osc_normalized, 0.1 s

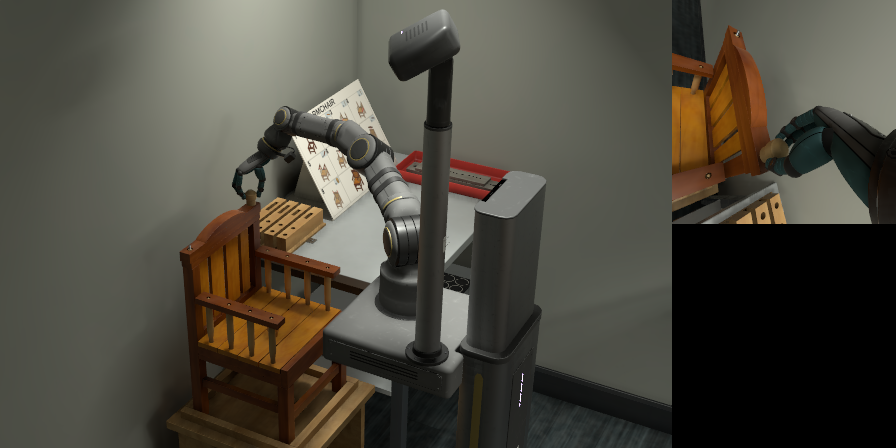R 611 -202 525, 0 0 -100, 78 63 0, 24, tips 12 20 105, 18 57 106, 4 57 106. Base. Camera -811 1866 1782, 43 -77 -47, -87 -49 0

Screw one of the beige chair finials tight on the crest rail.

[-0.001, 0.006, 0.005, -0.001, 0.001, -0.244, 0.79, 0.000, 0.000, 0.000, 0.001, -0.010, -0.003, 0.000, -0.008, -0.004, 0.000, 0.000, 0.000]
